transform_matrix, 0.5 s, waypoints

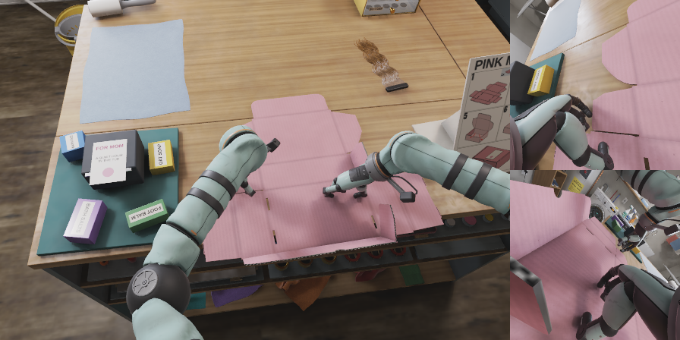R 589 -61 861, 1 0 -100, 13 99 0, 30, tips 12 10 91, 13 68 91, 5 37 63. L 632 183 871, -27 -26 -93, -66 -66 38, 31, tips 12 -10 91, 12 -71 92, 5 -37 63. Base. Camera 223 208 1606, 53 -8 -84, -13 -99 1
right matrix: -0.991 0.135 0.008 0.589 0.134 0.991 -0.004 -0.061 -0.009 -0.003 -1.000 0.861; gripper: 0.030; thumb: 0.012 0.010 0.091; index: 0.013 0.068 0.091; middle: 0.005 0.037 0.063
left matrix: 0.706 -0.655 -0.269 0.632 -0.708 -0.655 -0.263 0.183 -0.004 0.376 -0.927 0.871; gripper: 0.031; thumb: 0.012 -0.010 0.091; index: 0.012 -0.071 0.092; middle: 0.005 -0.037 0.063
base: 0.000 0.000 0.000

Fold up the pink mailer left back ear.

right matrix: -0.991 0.135 0.002 0.589 0.135 0.991 -0.001 -0.061 -0.002 -0.001 -1.000 0.850; gripper: 0.032; thumb: 0.015 0.008 0.092; index: 0.012 0.072 0.093; middle: 0.005 0.037 0.062
left matrix: 0.697 -0.595 -0.400 0.634 -0.717 -0.582 -0.384 0.175 -0.004 0.554 -0.832 0.904; gripper: 0.029; index: 0.013 -0.066 0.091
